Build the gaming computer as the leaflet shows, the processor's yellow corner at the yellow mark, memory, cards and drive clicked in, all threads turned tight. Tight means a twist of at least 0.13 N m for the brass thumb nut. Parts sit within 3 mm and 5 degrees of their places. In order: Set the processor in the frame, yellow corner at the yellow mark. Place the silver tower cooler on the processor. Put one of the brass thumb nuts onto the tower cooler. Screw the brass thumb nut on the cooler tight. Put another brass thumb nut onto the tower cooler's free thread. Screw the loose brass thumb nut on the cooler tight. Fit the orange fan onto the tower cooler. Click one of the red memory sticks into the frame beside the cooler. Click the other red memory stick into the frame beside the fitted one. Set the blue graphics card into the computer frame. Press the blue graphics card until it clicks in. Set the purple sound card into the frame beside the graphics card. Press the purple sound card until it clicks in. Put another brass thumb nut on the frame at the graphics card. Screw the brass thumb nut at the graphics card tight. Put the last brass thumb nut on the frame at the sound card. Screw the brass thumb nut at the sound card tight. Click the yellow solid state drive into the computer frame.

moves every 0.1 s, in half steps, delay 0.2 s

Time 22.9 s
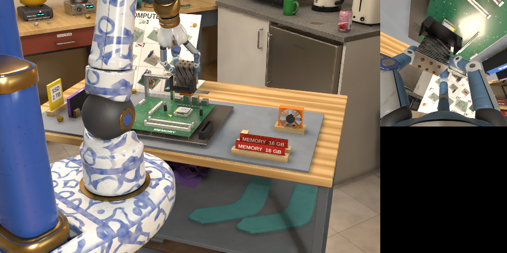C525 R483615600510595530406499534045t500439647i513507646m488507646e464520509

R499512498
hold
hold
R500498500
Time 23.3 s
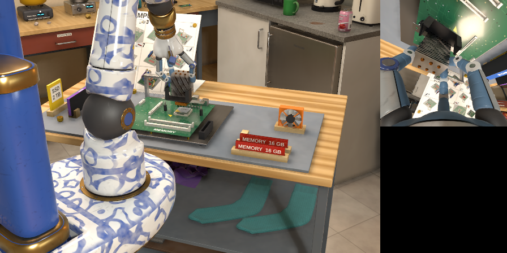C525 R482620600510595529406499534045t500439647i513507646m488507646e465521511

R500502500
R501506497500498500500
R501508497
R501508497
R499508498
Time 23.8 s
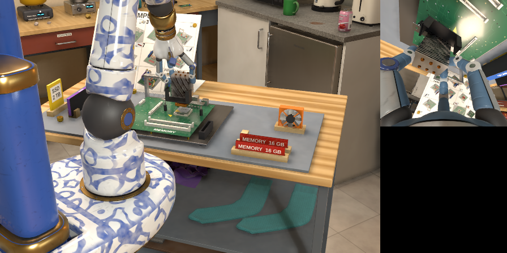C525 R482621600509595529406499533045t500439647i513507646m488507646e465521511

R500508500
R500508500
R500508500
R499508498
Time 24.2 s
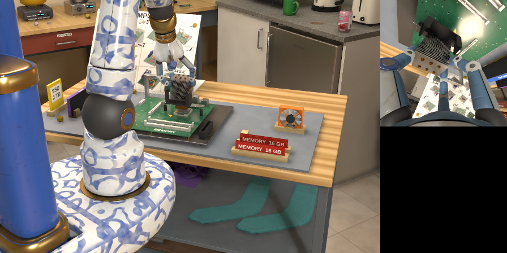C525 R482623600509595529406499533045t500439647i513507646m488507646e466521512

R499506498
R499504498
R500502500
hold
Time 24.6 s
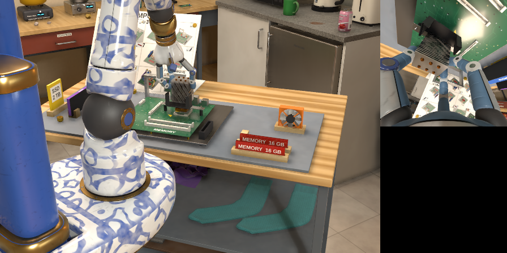C525 R482625600509595529406499533044t500438647i513507646m488507645e466522513

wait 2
Rt500491500i510506500m491505500
Rt500486499i513508498m488507497
Rt500484498i512507497m488507497
R500502500t500487498i509505500m488507499
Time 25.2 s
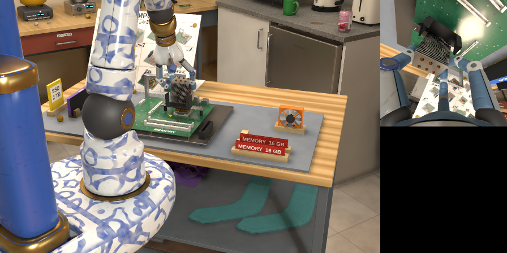C525 R482625600509595529406499533058t500431647i519511645m482510644e466522513

Rt500495500i502501502m496502503
Rt500502501i499499503m501499503
Rt500505501i497498501
Rt500504501i497498501m503498501
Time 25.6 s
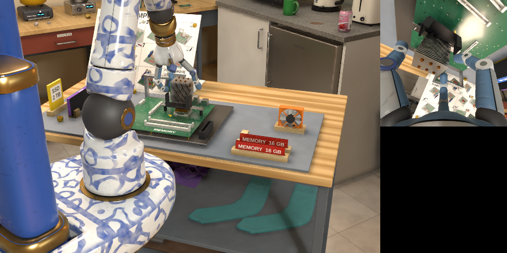C525 R482625600509595529406499533078t500420646i526515645m473516645e466522513

hold
hold
hold
R500484500
R500466500
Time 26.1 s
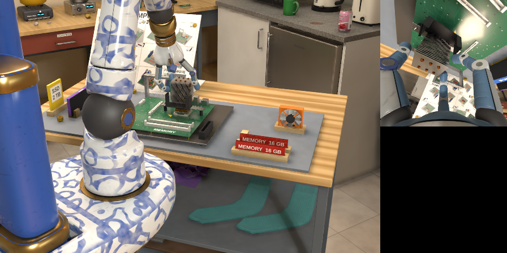C525 R482625600509595529406499533070t500425647i523513647m477513646e466522513

R502456499
R502460499
R500474500
hold
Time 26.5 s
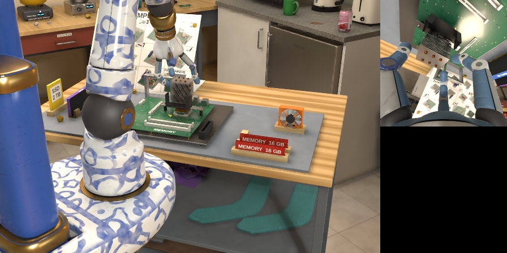C525 R482618600509595529406499533070t500425647i523513647m477513646e464520510

hold
hold
hold
hold
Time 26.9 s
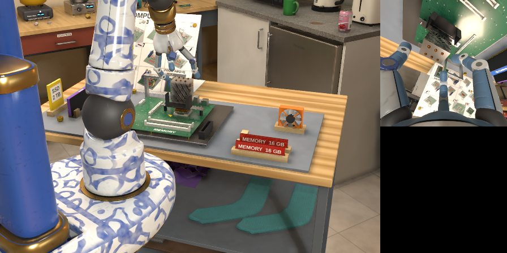C525 R482616600509595529406499533069t500425647i523513647m477513646e464520509

R500502500
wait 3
R487482514500512504500t500516500i498499500m502499500
R468468530500528509500t500522500
R438474555499550516500t500520500
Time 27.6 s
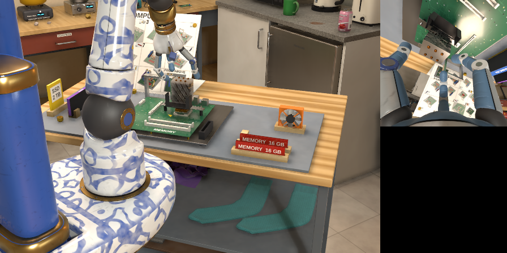C525 R482617600509595529406499533069t500425647i523513647m477513646e464520509

R416490576499566521500t500515500
R403500587500576522500t500511500e477532585
R403500587499580521500t500512500
R402498585499580521500t500512500
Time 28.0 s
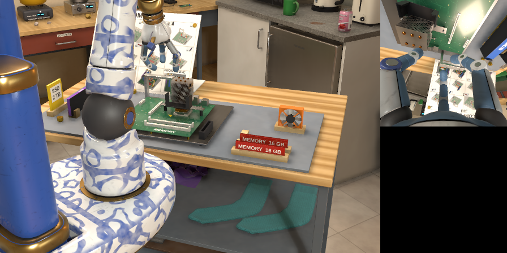C525 R470612610508596526422490562051t500449647i521512647m479512646e463523518

R402500585501580520500t500513500
R404502584500580518500t500513500
R404504584500580518500t500505499i495497498m505497499
R412524578501572515500t500518492i477487487m523487488
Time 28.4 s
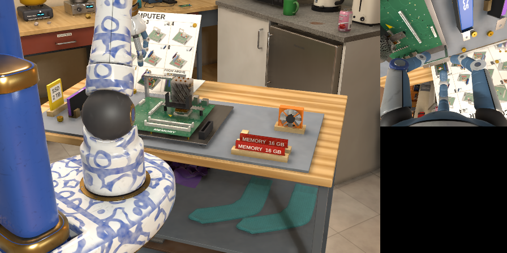C525 R446612630506598518479483596039t500467647i521512647m479512646e452537541

R426546566501562511500t500505499i501501500m500500501
R450570547502542508500t500511496i491495495m509495495
R472586528503524505500t500496504i512507506m488507506
R489592513502510504500t500496503i509505504m491505504
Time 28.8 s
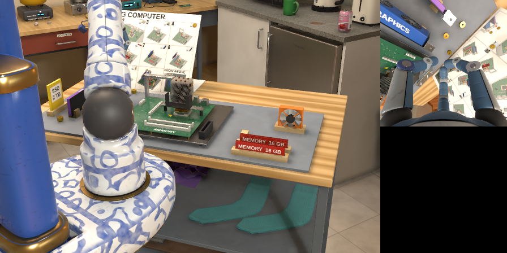C525 R429619644505599513528486595015t500479644i511507643m489507643e442556557

R497590504
R503580501m496502501
R504562500
R502534499
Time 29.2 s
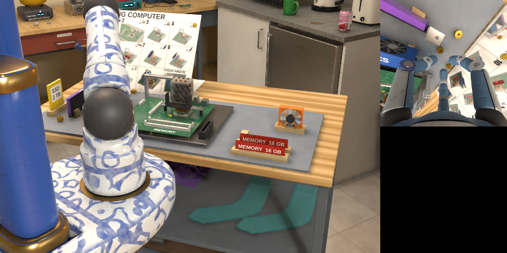C525 R426636647504599513535486593029t500477647i519511646m481511647e441561560

R500512500
hold
hold
hold
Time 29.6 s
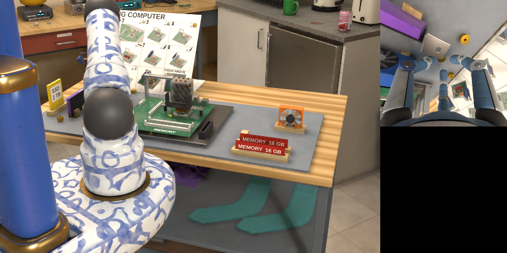C525 R426645647504599514535486592031t500476647i520512647m480512647e441563561

hold
R502498499
hold
R500498500
R500498500
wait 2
R504514498
R505528497498500501500
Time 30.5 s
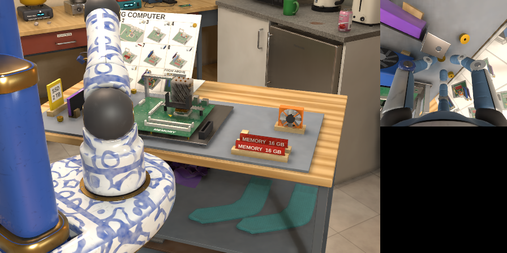C525 R427645647504599514535486592031t500476647i520512647m479512647e441563561

R504532498
R500528500
R500518500
hold
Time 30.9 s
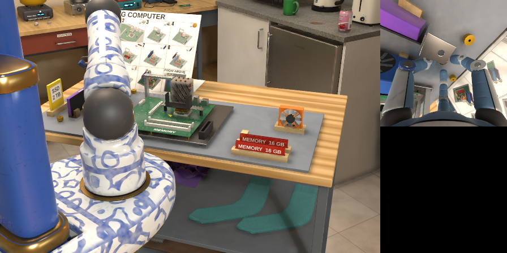C525 R427649647504599513535487593032t500476647i520512647m479512647e441565562

hold
Rt500505500i496497500m505497500
R500500500
Rt500505500i495497500m505497500
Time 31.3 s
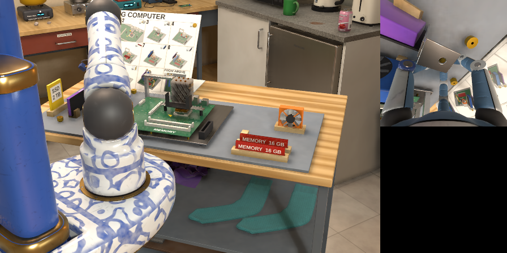C525 R427651646504599513535487593030t500477647i520511647m480511647e441566562

Rt500505500i495498500m505497500
Rt500505500i495498500m505497500
Rt500505500i495497500m505497500
Rt500502499i497498498m503498498
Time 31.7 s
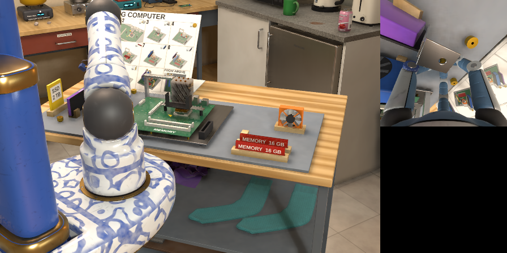C525 R427651647504599513535487593017t500483647i515509647m486508647e441566562

Rt500505497i493495495m507496495
Rt500508495i489493493m511494493
Rt500509496i489494494m511494494
hold
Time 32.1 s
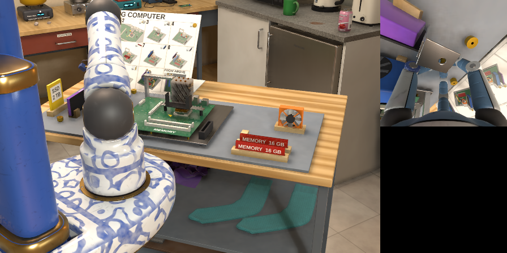C525 R427651647504599513535487593015t500484647i514508646m487507646e441566562

hold
R502472499t500508496
R502444499500502500500
R507412492498510501500
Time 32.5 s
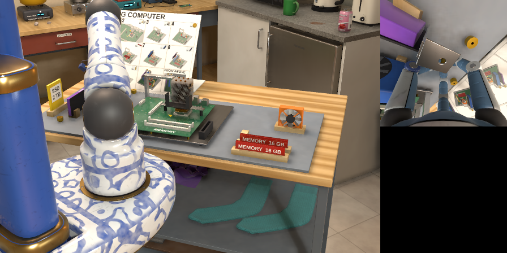C525 R427651646504599513535487593014t500485646i514508646m487507646e441566562

R518398482498520501500
R542404460496544502500
R565426439495570503500
R581456426494586501500
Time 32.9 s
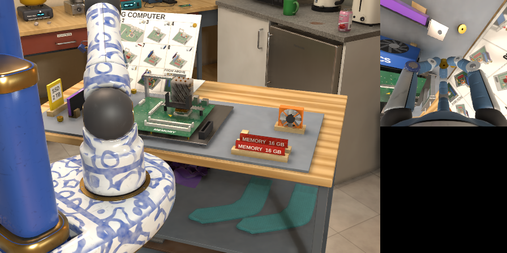C525 R430633644505599512545487588014t500485646i514508646m487507646e442558558

R587480421496594500500
R591492416496598497500
R592496413495600496500
R592496413498600492500i489493494m511496495
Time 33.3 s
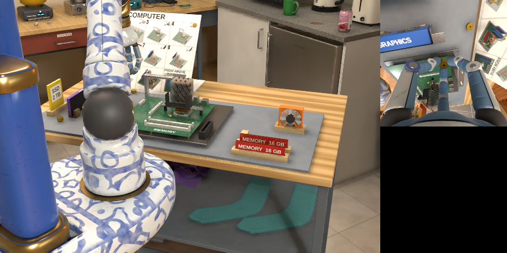C525 R449624626509600503592490537014t500485646i514508646m487507646e446541545

R590500417499596489500
R580516424499588489500
R569536434500576491500
R544554459501548493500
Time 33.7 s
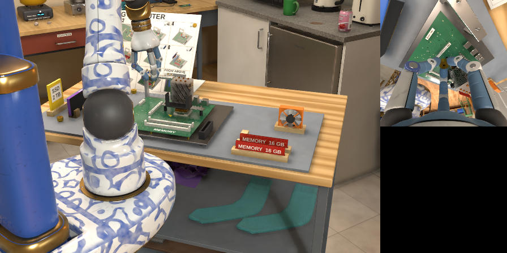C525 R466624611514599496596486478014t500485646i514508646m488507646e448535538

R519558481500522496500
R506540495
R502514499
hold
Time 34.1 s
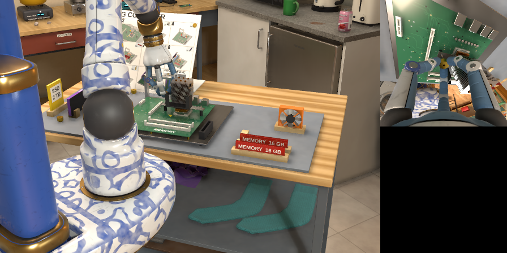C525 R474635604515598491584482449014t500485646i514508646m488507646e448535539

hold
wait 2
R500502500
R497506499
R497508499
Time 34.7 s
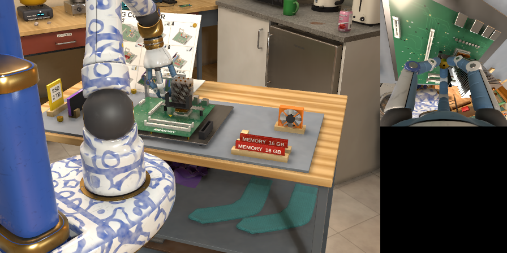C525 R474636603516598491585482450014t500485646i514508646m488507646e448535539

R497508499
R500508500
R500510500
R500510500
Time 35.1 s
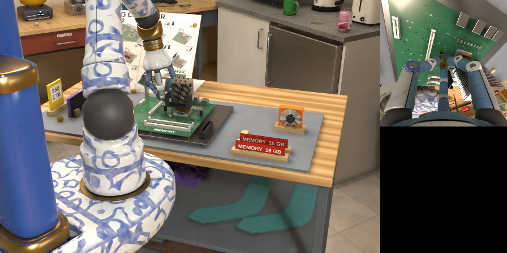C525 R474638603516598491585482450014t500485646i514508646m488507646e447536540

R500508500
R500506500
hold
hold
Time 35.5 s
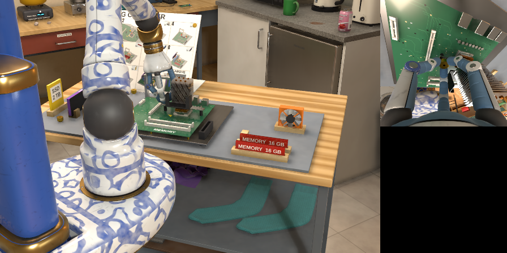C525 R474639603516598491585482450014t500485646i514508646m488508646e447536540

Rt500506498i488493494m510493495
hold
Rt500503499i494497497m505496497
R500502500t500500499i500499500m501500500
Rt500499500i501500500m499501500
Rt500498500i501500500m499501500
Rt500498500i501501499m498501499
Rt500497500i502501500m498501500
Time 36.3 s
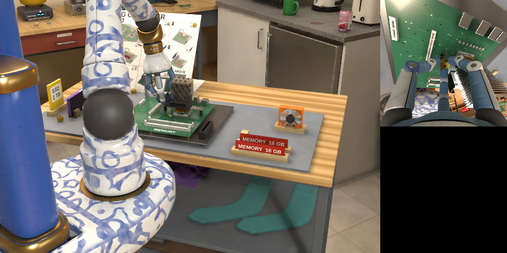C525 R474640603515598491585482450017t500485646i516509647m486509647e447536541

Ri503502500m497502500
Rt500498500i502501500m497502500
Rt500498501m497501500
Rt500498501
R500490500t500498501
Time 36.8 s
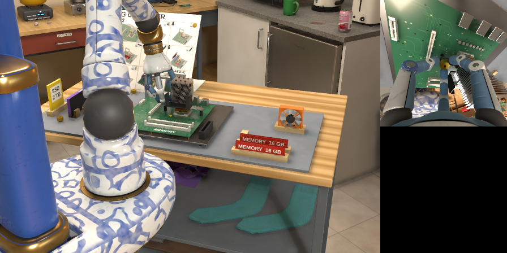C525 R474640603516598491585482450024t500482646i518511647m484511647e447536541

R499474498498500496500
R495468496493500483500t500499500
R490476489489498465500
R485484485483498450500
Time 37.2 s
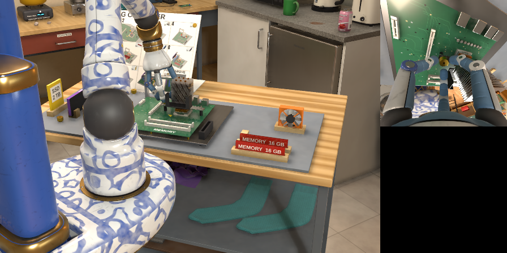C525 R474636603518598490584480450026t500479647i518511647m482511647e447536540

R483488484481498442500
R485492485481498442500
R488494486484498452500
R491496491490498467500
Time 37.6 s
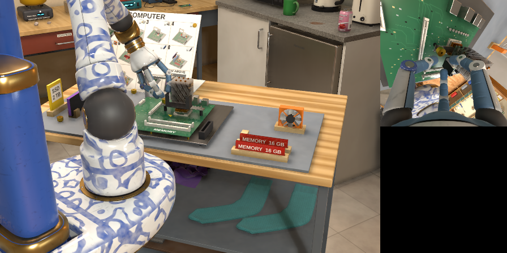C525 R472633600550584480572447455027t500479647i518511647m482511647e434539541

R495498496496498484500
hold
hold
hold
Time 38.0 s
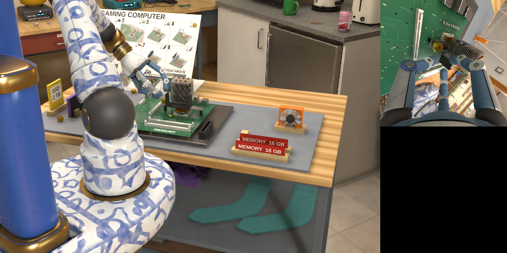C525 R471632598566572477560431460027t500479647i518511647m482511647e424545543

R501512497t500505500i496497500m504497500
R501524497
R502526499t500501499i499499499m501499499
R503520501498500501500t500504498i494497497m506496497
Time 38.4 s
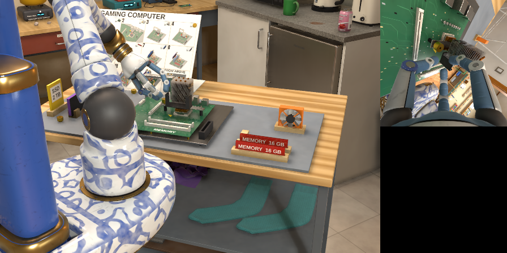C525 R471634597566571476560431460022t500481647i517510647m483510647e424546543

R511512503t500501500i499499500m501499500
R518508509500500500500t500502500i497498499m503498499
R511504512t500504499i495497498m506497498
R499500516t500507497i491495495m510495495
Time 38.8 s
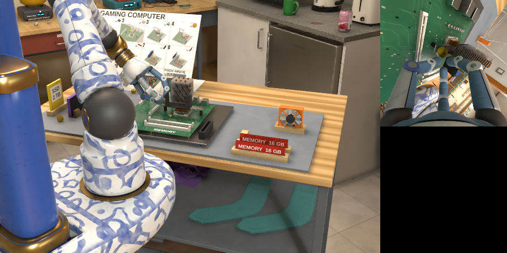C525 R473638598566571476560431460015t500484646i513507646m487507646e424548546

R497498520m508496496
R501498524t500498501i505503503m494503503
R510496524
R517498520t500497502
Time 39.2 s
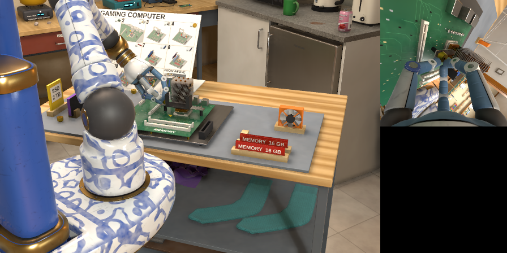C525 R472638601566571476560431460004t500486645i507503642m494503642e424550547

R522500511
R523500506
R511500508
R495500512t500502499
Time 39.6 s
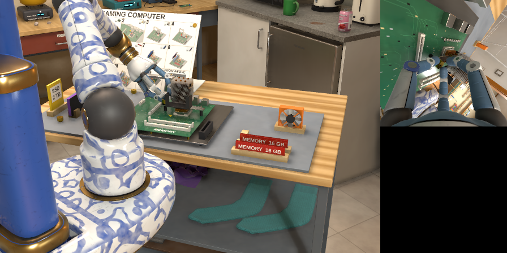C525 R475638605565572476561431460017t500481648i513508646m486508646e426552550

R473500501t500503499
R463498481
R478498457
R500500448
